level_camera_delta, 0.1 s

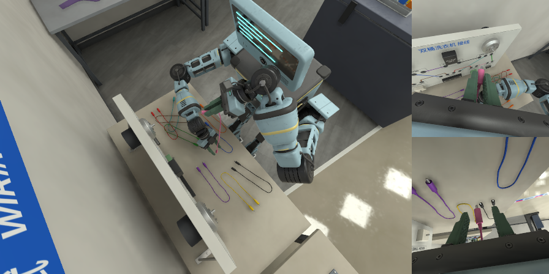R 49 1037 337, 52 74 -42, 63 0 78, 44. L 4 552 318, -74 66 -8, -9 1 100, 12. Base. Camera 1133, -1 93 37, 100 1 0

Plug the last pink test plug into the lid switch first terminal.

R500500500 L500500500500500500489 B500500500
